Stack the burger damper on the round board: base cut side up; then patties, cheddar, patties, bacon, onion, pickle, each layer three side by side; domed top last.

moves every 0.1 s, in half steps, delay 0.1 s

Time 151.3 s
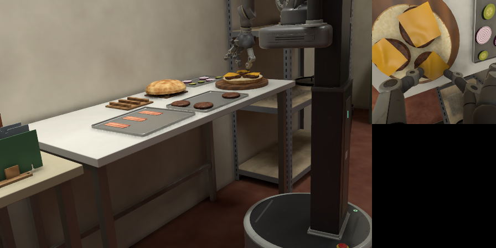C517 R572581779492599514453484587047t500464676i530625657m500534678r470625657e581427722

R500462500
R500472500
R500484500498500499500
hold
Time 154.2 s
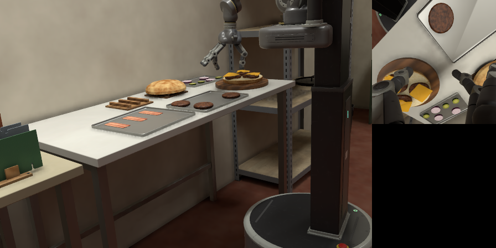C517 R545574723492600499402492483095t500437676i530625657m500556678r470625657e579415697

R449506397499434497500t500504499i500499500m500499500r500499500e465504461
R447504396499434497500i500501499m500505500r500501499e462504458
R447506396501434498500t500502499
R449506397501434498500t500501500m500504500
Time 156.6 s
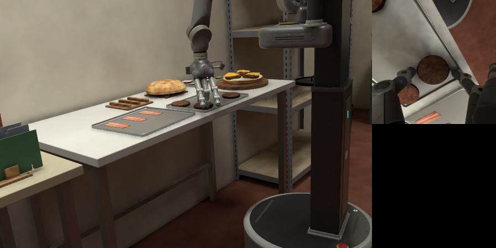C517 R510600651500600500518500402088t500443676i530625657m500554678r470625657e539437663

hold
Rt500505500m500496500
R500500500m500495500
Rt500505500m500495500
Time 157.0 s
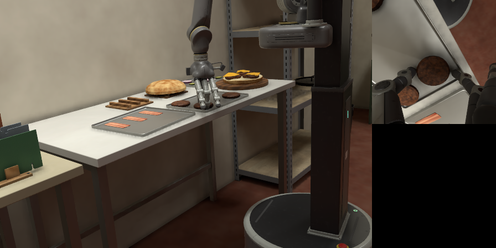C517 R510600651500600500518500402085t500445676i530625657m500553678r470625657e539437663

Rt500505500m500495500
Rt500505500m500495499
Rt500505498m500495498
Rt500505497m500495496
Rt500505495m500493492
Rt500506493
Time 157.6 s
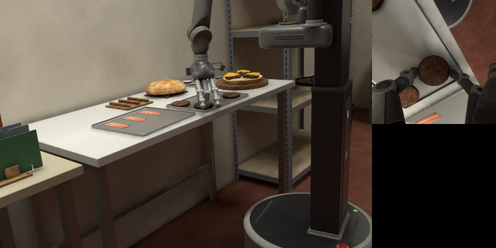C517 R510600651500600500518500402072t500451674i530625657m500547676r470625657e539437662

Rt500506493m500493493
Rt500506492m500493492
Rt500506493m500493492
Rm500493493
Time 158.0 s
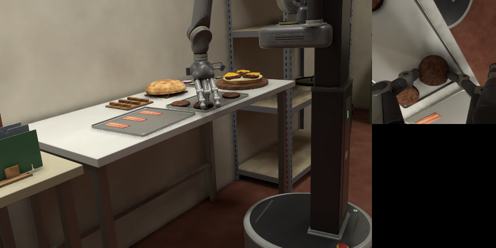C517 R510600651500600500518500402061t500456667i530625657m500540667r470625657e539437662

Rm500493496
Rt500503497m500493498
Rt500504496
Rt500505497
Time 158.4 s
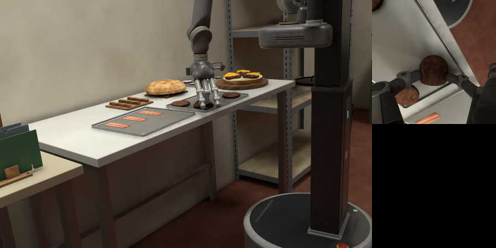C517 R510600651500600500518500402052t500460661i530625657m500535661r470625657e539437662

Rt500505498
Rt500505500m500494500
Rt500504500
Rt500504500m500499499
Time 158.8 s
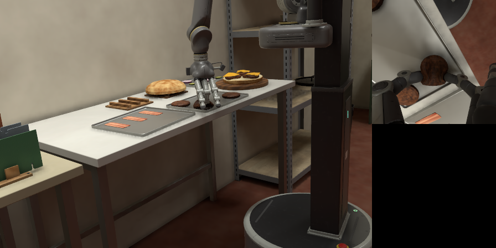C517 R510600651500600500518500402046t500464658i530625657m500533661r470625657e539437662

hold
hold
Rt500507500
Rm500499500
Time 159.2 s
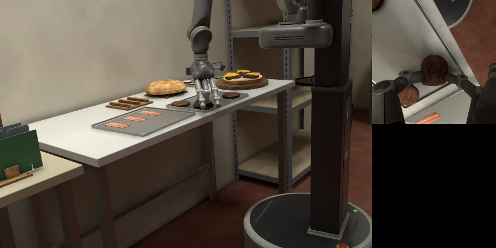C517 R510600651500600500518500402045t500466658i530625657m500534660r470625657e539437662

Rt500501500
Rt500501499i500498502m500494498r500498502
Rt500504498i500493506m500489496r500493506
Rt500507497i500493506m500487495r500493506
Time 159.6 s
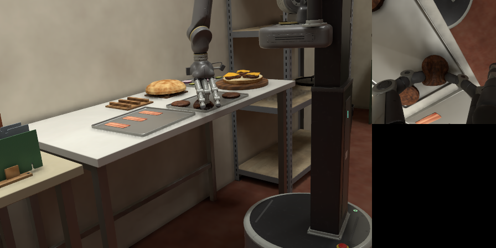C517 R510600651500600500518500402042t500468658i530625657m500534660r470625657e539437662

Ri500492506m500489496r500492506
Rt500506498i500492506m500492498r500492506
Rt500505499i500492506m500493499r500492506
Rt500505499i500492505r500492505
